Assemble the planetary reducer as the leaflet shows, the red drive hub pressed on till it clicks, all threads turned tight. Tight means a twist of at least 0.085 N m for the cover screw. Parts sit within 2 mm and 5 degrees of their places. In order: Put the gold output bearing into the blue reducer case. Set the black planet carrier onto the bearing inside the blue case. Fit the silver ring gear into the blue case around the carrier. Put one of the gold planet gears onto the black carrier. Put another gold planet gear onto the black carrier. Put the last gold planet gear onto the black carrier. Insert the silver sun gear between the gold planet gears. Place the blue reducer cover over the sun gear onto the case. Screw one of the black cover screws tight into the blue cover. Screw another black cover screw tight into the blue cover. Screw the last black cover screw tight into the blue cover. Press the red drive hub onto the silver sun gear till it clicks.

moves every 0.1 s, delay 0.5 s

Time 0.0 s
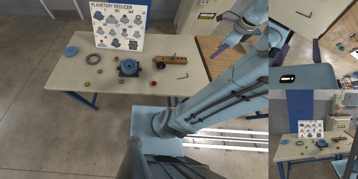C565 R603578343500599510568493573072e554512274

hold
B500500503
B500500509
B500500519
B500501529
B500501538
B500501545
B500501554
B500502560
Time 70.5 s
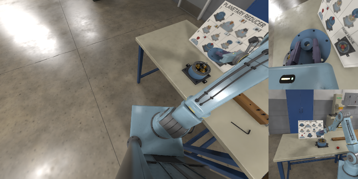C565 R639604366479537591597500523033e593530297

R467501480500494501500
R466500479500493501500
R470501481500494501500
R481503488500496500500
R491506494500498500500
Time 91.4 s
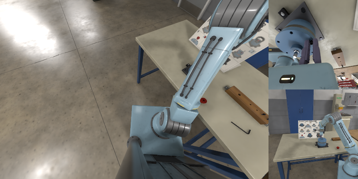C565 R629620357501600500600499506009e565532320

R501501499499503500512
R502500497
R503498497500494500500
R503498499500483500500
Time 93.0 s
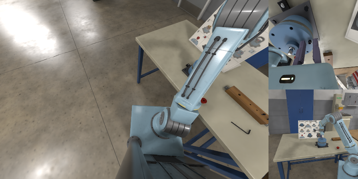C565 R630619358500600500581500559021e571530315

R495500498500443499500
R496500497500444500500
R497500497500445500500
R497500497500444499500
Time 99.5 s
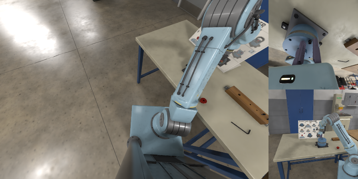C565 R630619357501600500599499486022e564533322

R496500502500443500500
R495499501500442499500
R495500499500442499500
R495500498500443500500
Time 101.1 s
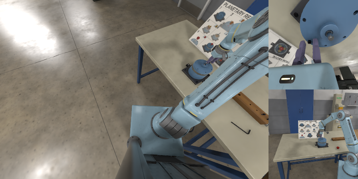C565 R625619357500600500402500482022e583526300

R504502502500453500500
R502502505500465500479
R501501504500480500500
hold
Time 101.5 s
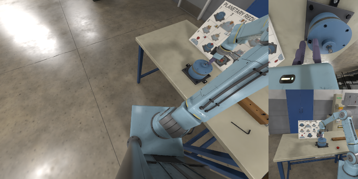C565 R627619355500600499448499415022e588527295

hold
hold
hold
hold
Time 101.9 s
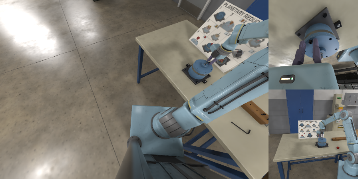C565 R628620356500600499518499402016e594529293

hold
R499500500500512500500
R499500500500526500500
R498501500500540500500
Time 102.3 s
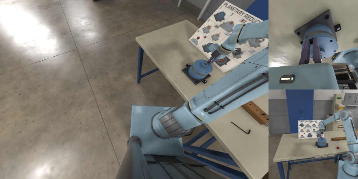C565 R628620356500600499520499402009e594529293

R498501500501550500500
R498501501500554500500
R498500501500555500500
R498500502500555500500
R499500502500555501500
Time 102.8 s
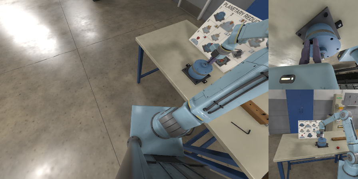C565 R628620356500600499501499400009e593529294

R499500502500554501500
R500500502500555500500
R500500502500555500500
R501501502500555501500
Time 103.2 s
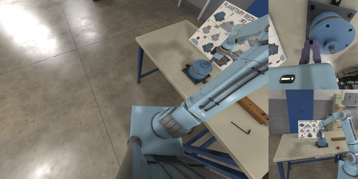C565 R627620356500600500429500429009e587527298

R501501502500555501500
R502501502499556501500
R502501501499556501500
R502501501500557501500
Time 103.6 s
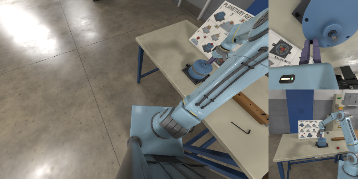C565 R627620357500600500401500516009e581527303

R502501500500557501500
R502501500500558501500
R502501499500558501500
R502501499500558501500
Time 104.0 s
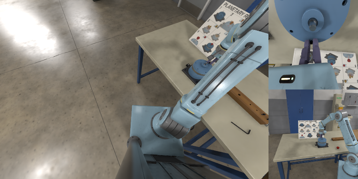C565 R627620358500600500446500584009e577528308

R502501498499558501500e491504512
R501501498499557501500
R501501498500557501500
R500501498500558501500
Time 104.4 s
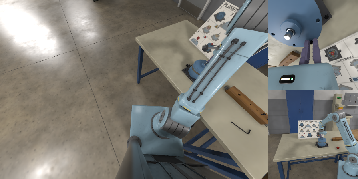C565 R628620358500600501530499596009e572529313

R500502498500558501500
R499502498500557500500
R499502498500553500500
R499502499500540501500
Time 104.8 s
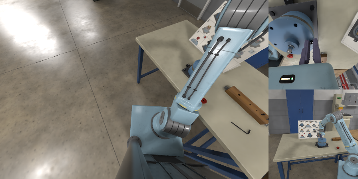C565 R629620358500600500588500548009e568531317

R499502499500527501500
R499502500500512500500
R500501499500503500512
R502499497
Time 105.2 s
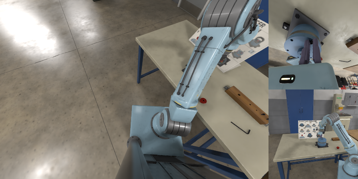C565 R629620357501600500589499454009e560535325

R504498497500494500500
R503499499500482500500
R502500502500468500500
R502499503500454499500
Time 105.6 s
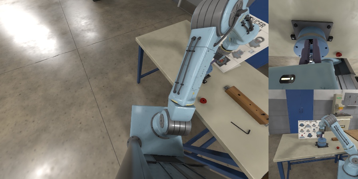C565 R629620356501600500569499427009e558537328

R502499504500446499500
R501499505500442500500
R499500505500442500500
R498500504500442499500
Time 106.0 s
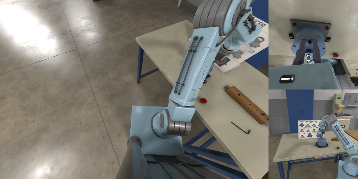C565 R630620356500600500581500441021e561535325

R497500504500443499500
R497499504500443500500
R496499503500442500500
R496500502500442500500
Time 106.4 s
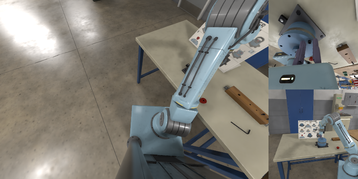C565 R631620357500600500600500508021e566533320

R495500501500442500500
R495500499500443499500
R495500498500443499500
R496500498500444500500
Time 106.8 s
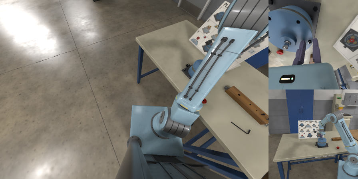C565 R629620359500600500548500588021e573530313

R497500497500445500500
R497500496500445499500
R498499495500445499500
R499500495500445500500
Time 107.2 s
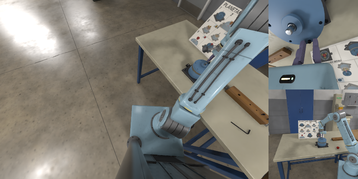C565 R627620359500600500473500596021e576528309

R500500495500446500500
R501500496500445500500
R502499496500444500500
R503500496500445500500e513501487
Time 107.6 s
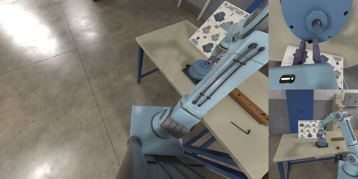C565 R626620358500600500406500533021e581527303

R503500497500446500500
R504501498500446500500
R504502499501446500500
R504502501501454500500
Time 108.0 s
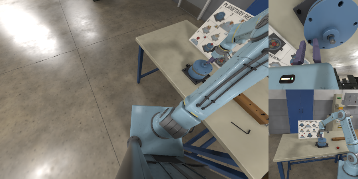C565 R626620356500600499408499462021e584527299

R503502504500466500479
R501501504500480500500
hold
hold
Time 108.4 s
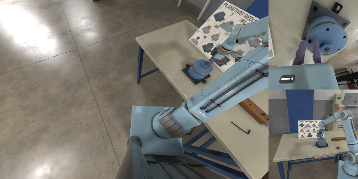C565 R627620355500600499466499406021e590527295

hold
hold
R499500500500512500500
R499500500500526500500
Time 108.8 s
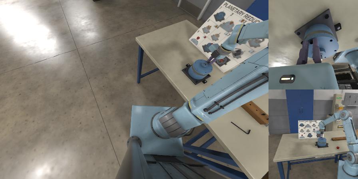C565 R628620356500600499519499402010e594529293

R498500500500540500500
R498500500500550500500
R498500501500555500500
R498500501500555501500
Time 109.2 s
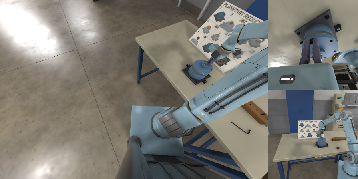C565 R628620356500600500520500402008e594529293

R498500501500554501500
R499500502500555500500
R499500502499555500500
R500500502499555501500
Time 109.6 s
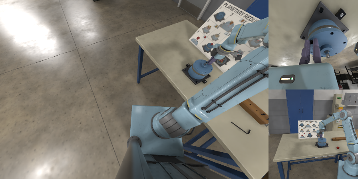C565 R628620356500600500465500406008e590528296

R500500502500555501500
R500500502500555500500
R501500502500555500500
R501500502500555501500
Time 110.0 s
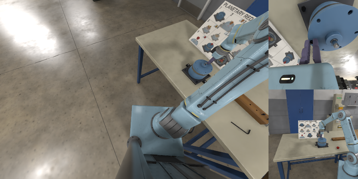C565 R627620357500600500403500474008e584527301

R502500501500555501500
R502500501500557501500
R502501501500558501500
R502501500500558501500
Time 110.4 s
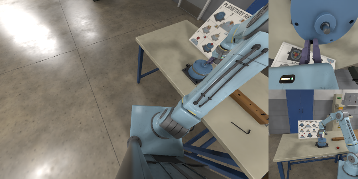C565 R627620358500600500416500555008e579527305

R502501500500558501500
R502501499500558501500
R502501499500558501500
R501501498500557501500
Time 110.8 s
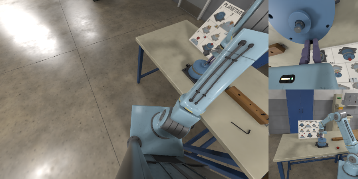C565 R628620358500600501475499597008e576528309

R501501498500557501500e490506512
R500501498500558501500
R500501498500558501500
R499502498499558501500
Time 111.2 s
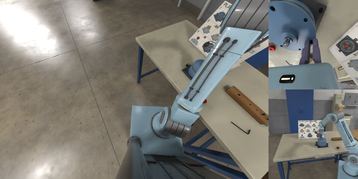C565 R629620358501600500559499581008e570530314

R499502498499552501500
R499502499500541500500
R499502499500526500500
R500502500500512500500
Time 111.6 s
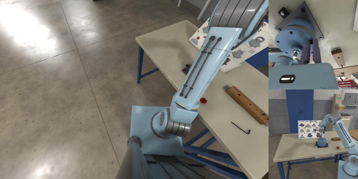C565 R629620357501600500600499506008e565532320

R501501499500503500513
R502499497
R504498497500494500500
R503499499500483500500
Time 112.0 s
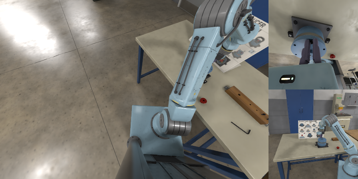C565 R629620356500600499576499435008e559537327

R502500502500469500500
R502499503500454500500
R502499504501445500500
R501500505501442499500
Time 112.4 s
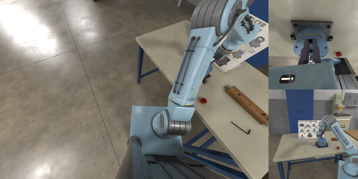C565 R629619355501600499569499428020e559537327

R499500505500442499500
R498499504500442499500
R498499504500442500500
R496499504500443500500
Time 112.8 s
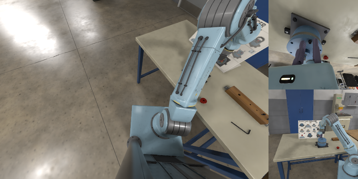C565 R630619356500600500597500475022e565534322

R496500503500443499500
R495500501500442499500
R495500500500442500500
R495500500500442500500
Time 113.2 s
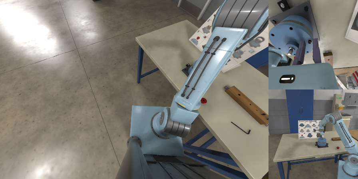C565 R630619358501600500587499550022e569531317

R496500499500442499500
R496500497500444499500
R496500497500445500500
R497500496500445500500
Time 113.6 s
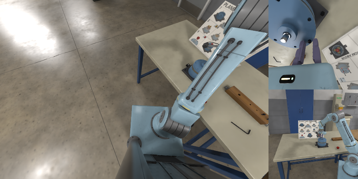C565 R628619359500600500506500600022e575529310

R498500496500445499500
R499499495500446499500
R500499495500445500500
R501500495500445500500
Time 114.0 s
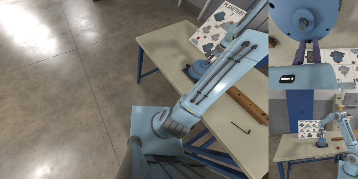C565 R626619359500600500428500569022e579527305

R502500496500444500500e514500487
R503500497500445500500
R504500497500445500500
R504501498500446500500
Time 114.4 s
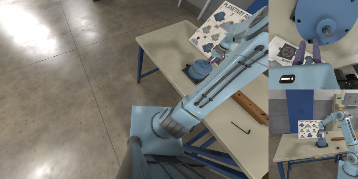C565 R626619357500600500400500503022e582527302

R505502498501446500500
R504502501501453500500
R502502504500465500478
R500501504500480500500
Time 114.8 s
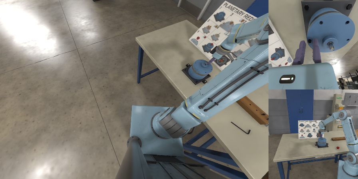C565 R626619355500600499431499427022e587527297

R500501501500493500500
R500500500
hold
hold
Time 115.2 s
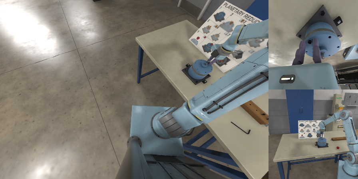C565 R628620355500600500502500400022e592528293

hold
hold
R500500501500512500500
R499500502500526500500
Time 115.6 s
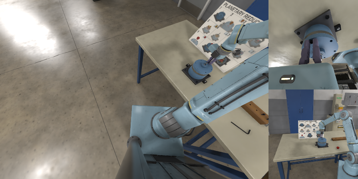C565 R628620356500600499521499402009e594529293

R499500502500539500500
R499500502500549500500
R500500502500553500500
R500500503500555500500
R501500503500555499500
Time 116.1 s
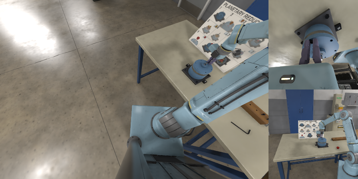C565 R628620356500600499508499400009e593529294

R501500502500554499500
R502500502500555500500
R502500502500555500500
R502500502500555500500
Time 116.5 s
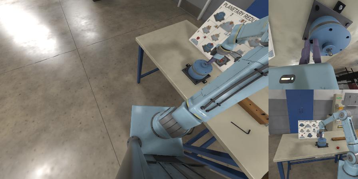C565 R627620356499600499447499415009e589528297

R502500501500556500500
R503500500499558500500
R503500500499557500500
R502500499499557500500
